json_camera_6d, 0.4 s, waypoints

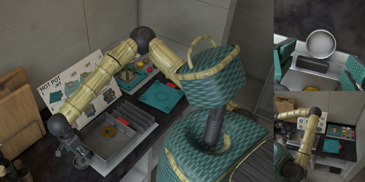R -257 268 1230, 14 62 77, -76 -44 49, 87. Base. Camera 1121, -1 -74 -67
{"arm": {"position": [-0.257, 0.268, 1.230], "rotation": [-0.640, 0.654, -0.404, -0.756, -0.438, 0.487], "gripper": 0.087}, "base": [0.000, 0.000, 0.000]}

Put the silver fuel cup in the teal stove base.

{"arm": {"position": [-0.262, 0.273, 1.230], "rotation": [-0.640, 0.652, -0.406, -0.756, -0.443, 0.482], "gripper": 0.084}, "base": [0.000, 0.000, -0.001]}
